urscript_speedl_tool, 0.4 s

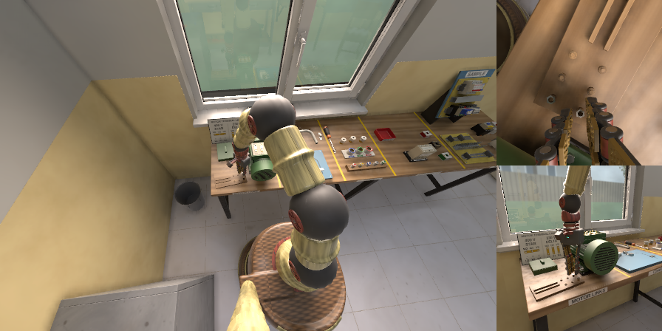R -33 907 501, 1 100 -1, -67 1 74, 16. Camera 950, 0 86 52, 100 0 0

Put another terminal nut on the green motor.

speedl(in_tool([0.001, 0.000, 0.018, 0.00, 0.00, 0.00]), a=5)
rq_move(223)
